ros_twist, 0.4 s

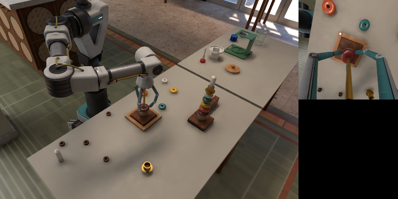R 494 -126 90, 0 0 -100, 95 -33 0, 54, tips 0 -33 199, 29 17 200, -30 16 200. Base. Camera 912 -789 864, -37 63 -68, 84 54 5

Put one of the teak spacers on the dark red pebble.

twist: {linear: {x: -0.191, y: 0.000, z: 0.009}, angular: {x: 0.00, y: 0.00, z: 0.00}}
gripper: {position: 0.064}
thumb: {thumb_x: 0.000, thumb_y: -0.013, thumb_z: 0.000}
index: {index_x: 0.010, index_y: 0.004, index_z: 0.000}
middle: {middle_x: -0.010, middle_y: 0.004, middle_z: 0.000}
cmd_vel: {linear: {x: 0.000, y: 0.000}, angular: {z: 0.000}}
